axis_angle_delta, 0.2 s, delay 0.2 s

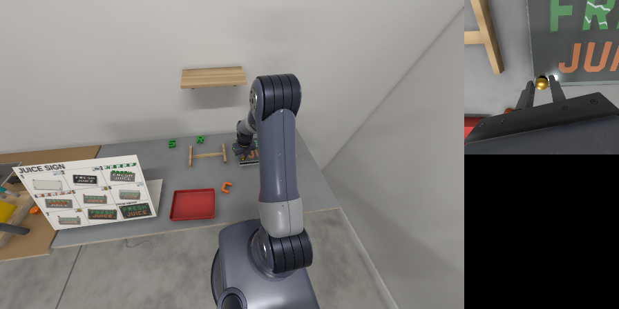R 515 12 58, 0 0 -100, 24 -97 1, 32. Base. Head -8 52. Camera 16 143 749, 61 -9 -79, -14 -99 0

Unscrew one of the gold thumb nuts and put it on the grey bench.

position: 0.1 -0.1 0.0; rotation: -0.26 0.84 -0.47 0.1; gripper: 1.8
head: 0.1 0.0
